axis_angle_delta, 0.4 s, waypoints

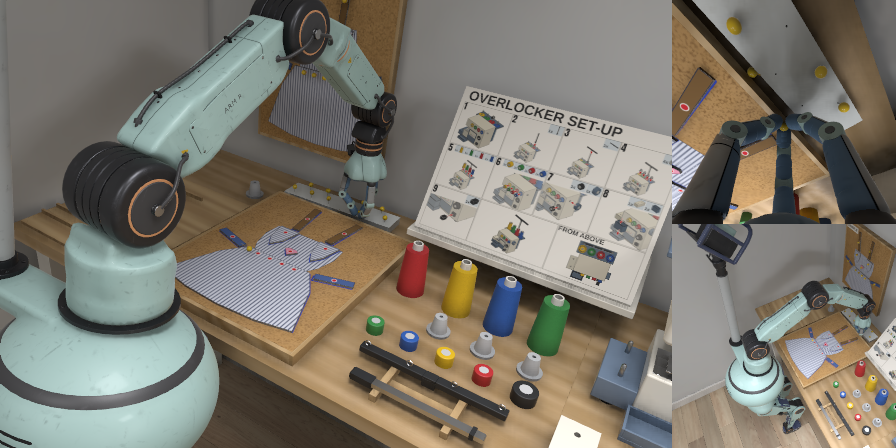R 585 -63 22, 0 1 -100, 35 -94 -1, 5, tips 0 -11 146, 9 6 146, -9 5 146. Base. Camera -525 -574 668, 78 40 -49, 50 -86 9

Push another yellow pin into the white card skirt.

position: 0.4 -0.1 1.3; rotation: 0.27 0.67 0.69 0.7; thumb: 0.0 1.7 -1.0; index: -2.1 -1.2 -1.4; middle: 2.0 -1.1 -1.4
base: 0.0 0.0 0.0
